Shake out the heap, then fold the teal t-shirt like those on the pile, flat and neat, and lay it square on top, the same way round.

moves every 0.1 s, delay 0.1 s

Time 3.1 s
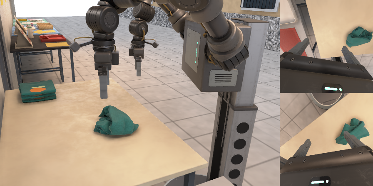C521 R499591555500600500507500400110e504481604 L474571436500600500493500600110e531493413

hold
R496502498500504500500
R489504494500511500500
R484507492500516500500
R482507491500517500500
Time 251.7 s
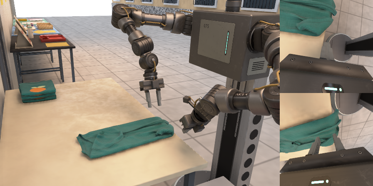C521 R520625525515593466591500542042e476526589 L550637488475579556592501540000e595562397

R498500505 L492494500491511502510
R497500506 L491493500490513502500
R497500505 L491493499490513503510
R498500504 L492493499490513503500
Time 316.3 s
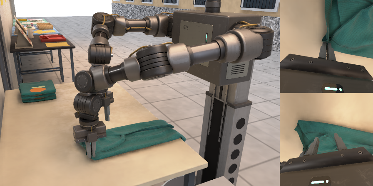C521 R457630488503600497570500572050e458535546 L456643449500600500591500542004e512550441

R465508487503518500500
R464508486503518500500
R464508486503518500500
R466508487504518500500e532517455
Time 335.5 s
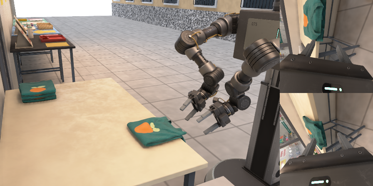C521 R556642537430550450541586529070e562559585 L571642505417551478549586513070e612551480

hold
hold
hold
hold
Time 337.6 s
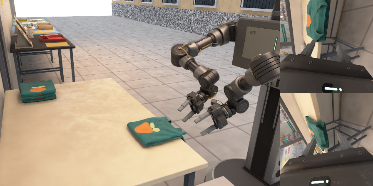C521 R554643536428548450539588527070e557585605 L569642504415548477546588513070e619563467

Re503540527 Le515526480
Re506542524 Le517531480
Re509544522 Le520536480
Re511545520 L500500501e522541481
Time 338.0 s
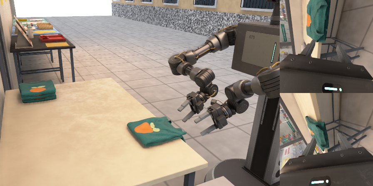C521 R554643536428548450539588528070e560602615 L569642504415548477546588513070e626576459

Re513544518 Le525546482
R500499500e514544515 Le527551485
Re516543512 L501499501e528556489
Re518543510 L500498501500501501500e529559495
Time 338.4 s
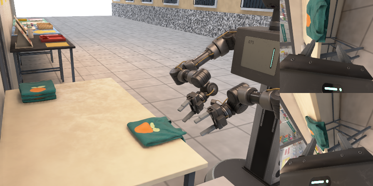C521 R554643536428548450539588527070e566620622 L569643504415548477546588513070e637597453

Re519542507 L500498501e529560500
Re519540503 Le528560505
Re520537500 Le526558510
Re520536498 Le523555515
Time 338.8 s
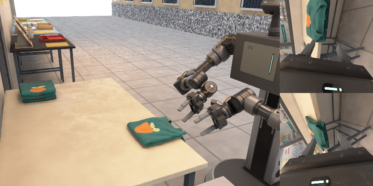C521 R554643536428548450539588527070e574637624 L569643504415548477546588512070e649622454

Re520534496 Le520552519
Re519532494 L500498502e516548521
Re518529493 Le513543522
Re517527492 Le509539523
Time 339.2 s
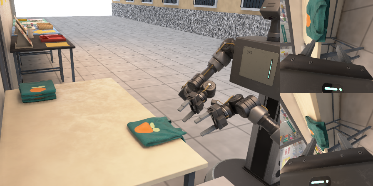C521 R554643536428548450539588527070e583651622 L569643504415548477546588512070e657643463

Re516524491 L501498501e507534523
Re515521490 Le504529521
Re514520491 Le502526519
Re512518490 Le500523518
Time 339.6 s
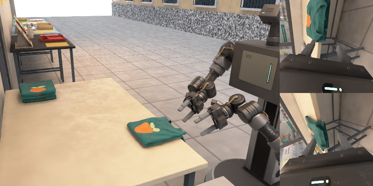C521 R554642536428548449539588527070e590660618 L569643504415548478546588512070e660657473

Re510515491 Le499519516
Re509513491 L500500500e498516514
Re507511493 Le498513510
Re506510493 Le498511509
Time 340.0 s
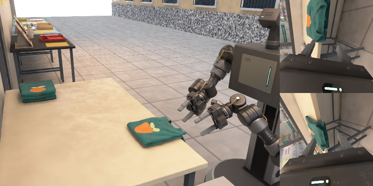C521 R554643536428547449539588527070e594666614 L569643504415547478546588512070e660664479

Re505508494 Le498509508
R500500500e504506495 Le497507506
Re503505496 Le498505504
Le498504504
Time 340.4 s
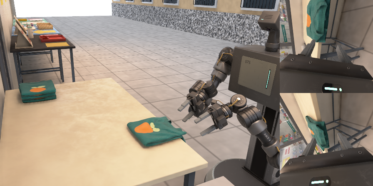C521 R554642536428547449539588527070e596669612 L569643504415547477546588512070e659668482

hold
hold
hold
R496502498498502503500 L495501499499501504500
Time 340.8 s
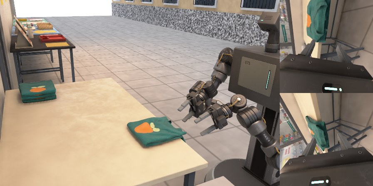C521 R554642536428547449539588527070e596670611 L569643504415547477546588512070e659668483

R492503496496504506500 L491502498498504508500
R491503497497503506500 L493504495e491451431
Le497463453
R500501500 Le500474471
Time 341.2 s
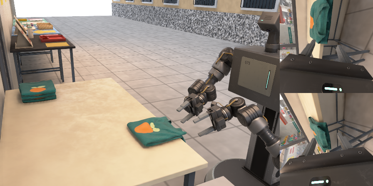C521 R552643535423540451533591523070e583662616 L567643503411540479539591509070e656652460

Le498474475
Le496473477
L499501499e495473480
Le493472483
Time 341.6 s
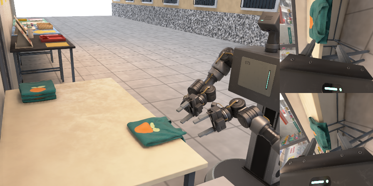C521 R552644535423541450534591523070e583662616 L567644503411541480540591509070e655642451

Le492471485
R500500501 Le491471486
Le489471489
R499500499499501501500 L499500502500501502500
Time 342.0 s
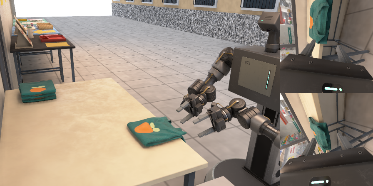C521 R552644535423541450534591523070e583662616 L567643503411541480540591509070e651629446

R498501498498502502500 L497501502500502504500
R496502498498502503500e477481505 L495502503500503504500
R495502498498502504500e476479505 L496506508501504503500
R494502498498502504503e477478503 L497507501500503503503e456405527
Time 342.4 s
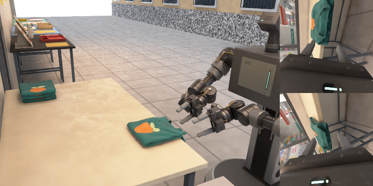C521 R551644534421537451531593520070e575656618 L565643504408536482535593508070e638601444

R494502498498502504500e479478501 L497508497500502503500e449397553
R494502499498503504500e480477500 L496506489499501504500e452408576
R494502498498503504500e482477498 L495505486498501504500e461443576
R494503497497503505500e484477496 L493502487498501505500e472483560
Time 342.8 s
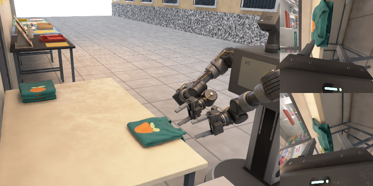C521 R548645533417530453526595515073e567646618 L563645503406530485529595506073e618563473

R492504495497504507500e482472492 L491504491499503507500e476514542
R491505495496505508500e482469489 L489505494500504509500e482533523
R489505495495505508500e485469486 L488506497499505510500e489541505
R490504496495504507500e489474485 L490506497499504509500e496539494
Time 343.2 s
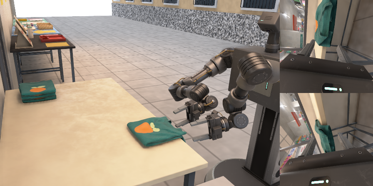C521 R545646531412519457517598509073e560634613 L560646499402519490519598502073e610571486

R494502497498503505500e495485490 L494505498e498525493
Re499496496 L498503500500501502500e500511495
L500500502
hold
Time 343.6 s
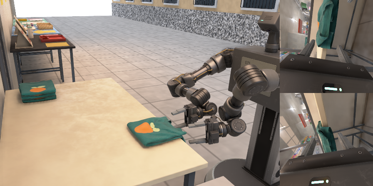C521 R543647530409512460511599505073e559630611 L558647499401513493513599501073e610577484

R500500500500500500509 L500500500500500500509
R500501500 L502502500500499500500
R501503500 L503504502500497500500
R501504500e498496499 L503504501500496500500e506509482
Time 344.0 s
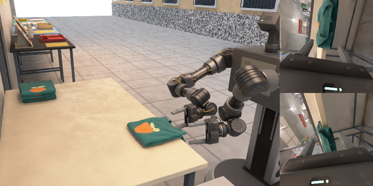C521 R543647531409512460511599505082e559630611 L558648499401513492513599501082e611579481

Le503503491
hold
hold
hold
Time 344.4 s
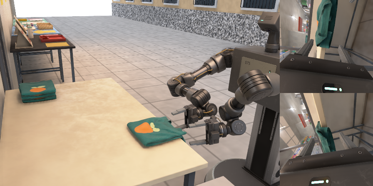C521 R543648531409512460511599505082e558629610 L558648499401513489513599501082e612580479

hold
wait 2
B501500500
B510500500
B523500500
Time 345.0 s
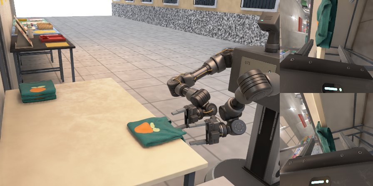C521 R543648531409512460511599505082e557629610 L558648499401512489512599501082e610580478

B532500500
R497503499500500499500 B529500500
B515500500
hold
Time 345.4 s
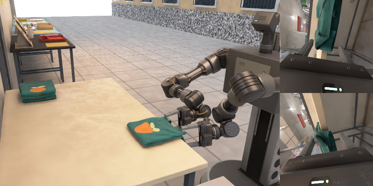C521 R531649525409513460512599505082e547629605 L547649493401513489513599501082e601580474

hold
hold
hold
hold
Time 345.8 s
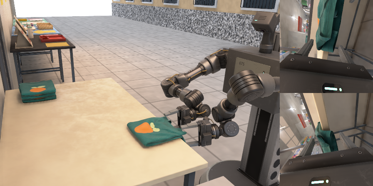C521 R533648526409512460511599505082e547629605 L548648494401512489512599501082e601580474

hold
hold
hold
L500501500
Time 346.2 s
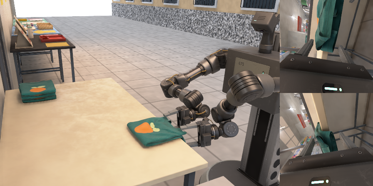C521 R533648525409512460511599505082e547629605 L548648494401512489512599501082e601580474

hold
hold
L500499500
R499500500 L498499499
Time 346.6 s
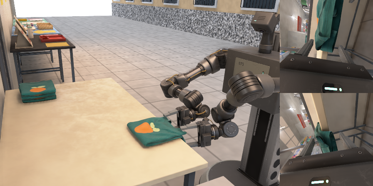C521 R532648525409512460511599505082e547629605 L548648494401513489512599501082e601580473

R496499499 L496499498
R495497499 L496497499
R498494500 L499494500
R501492501 L502492500
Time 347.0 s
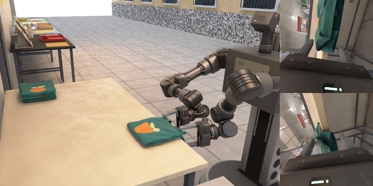C521 R531648525409512460511599505082e547628605 L547648494401513489513599501082e600578476

R503491501 L503491500
R503490501 L503490501
R503489501 L503489502
R504488502 L504488502
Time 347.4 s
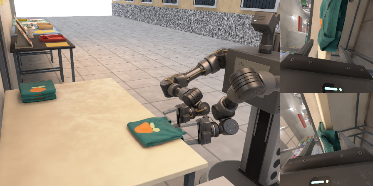C521 R532644525409513460511599505082e547630607 L548644494401513489513599501082e602576472

R504487502 L504487502
R504488502 L504488501
R503489502 L503489502
R503491501 L503491502
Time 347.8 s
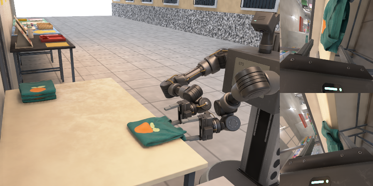C521 R534639526409513460511599505082e548632608 L549639495401513489513599501082e605574467

R503492501 L503492502
R502494501500500500489 L502494500500501500489
R500499500 L500499500
R498504499500500500478 L498504500500500500478
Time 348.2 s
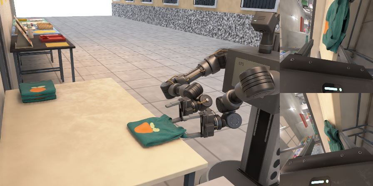C521 R534636527409513460512599505079e548633608 L550636495401513490513599501078e606572466

R497506499 L497506499
R497507498500500500478 L497508498500500501478
R497509498 L497509498
R497512499500500500470 L497511499500500500470
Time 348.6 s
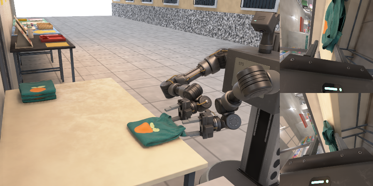C521 R533639526409513460511599505040e548631608 L549639494401512490512599501039e604574469

R498512500 L498512499
R499511500500500500490 L499512500500500500490
R500508499500500500492 L500509499500500500492
R500506499500500500493 L500505500500500500493
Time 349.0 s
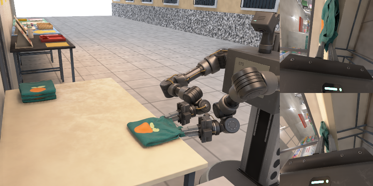C521 R533643526409512460511599505010e547630607 L548643494401512490512599501008e602577472

R500502500500500500495 L500502500
hold
hold
hold
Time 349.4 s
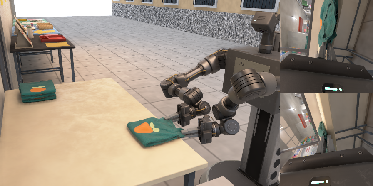C521 R533644526409512460511599505008e547630607 L548644494401512490512599501007e602577472

L503502501500500500537
L505505503500499500540
L505507503500497500540
L503506501500495500540
L498503498500494500540
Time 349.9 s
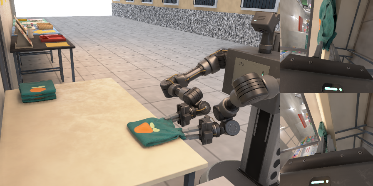C521 R533644526409512460511599505008e547630607 L550646495402512487512599501038e605584465

L494501497500494500540
L491500497500495500530
L491501497500496500500
L491500496500496500500
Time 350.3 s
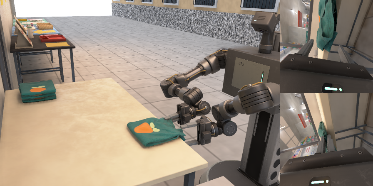C521 R533644526409512460511599505008e547630607 L547647494403512479512599502090e607588462

L491500496
L491500496500498500500
L492499497500498500500
L495500498
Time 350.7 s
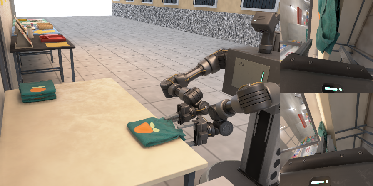C521 R533644526409512460511599505008e547630607 L543647492404512475512599503090e606587463

hold
hold
L500499500
hold
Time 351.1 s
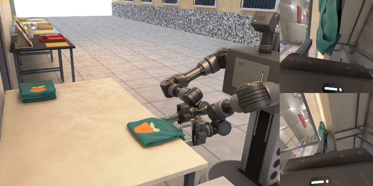C521 R533644526409512460511599505008e547630607 L543647492404512474512599503090e606587464

hold
hold
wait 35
L503496502500499500500
L505492502
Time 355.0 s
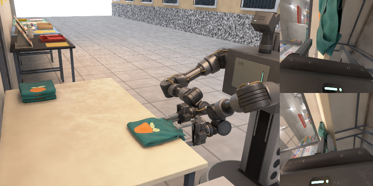C521 R532644526409512460511599505008e547630607 L543646492404512474512599503090e606588462

L506490502500499500500
L505490502500499500500
L504490502
L504489502
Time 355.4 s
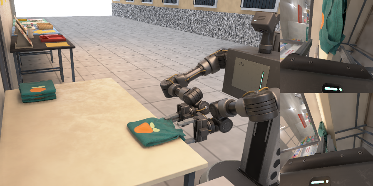C521 R533644526409512460511599505008e547630607 L545643493405513472512599503090e611593455

L503488501
L502488501
L503488502500501500500
L504489502500502500500
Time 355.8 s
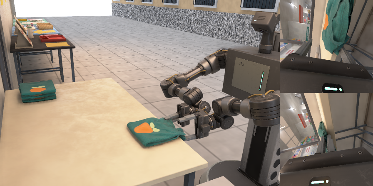C521 R533644526409512460511599505008e547630607 L546638493405513473512599503090e614594451

L505490502500503500500
L504492503
L503495502
hold
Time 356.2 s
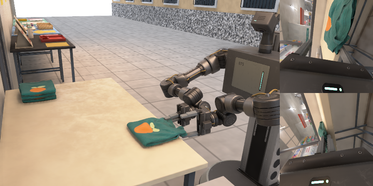C521 R533644526409512460511599505008e547630607 L548635494404513475512599503090e616593450

hold
hold
hold
hold
hold
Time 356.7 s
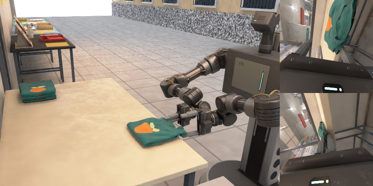C521 R533644526409512460511599505008e547630607 L548635494404513475512599503090e616593449

hold
L498506501500503500478
L496511499500505500460
L495512498500505500460
L497514498500504500460e479471535
